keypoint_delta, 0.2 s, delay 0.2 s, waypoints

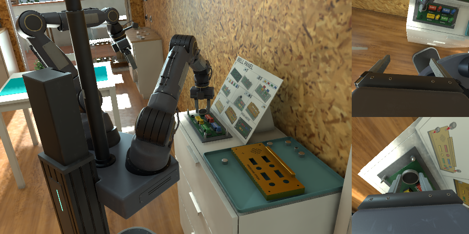R 92 644 1424, 0 100 0, 96 0 -28, 46. L -226 369 1388, 29 95 10, 32 0 -95, 110. Base. Camera 1493, -3 43 90, 100 7 0

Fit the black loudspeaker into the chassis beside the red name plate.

R501506500508500497488500503 L501500499500501502499499501 B500500500
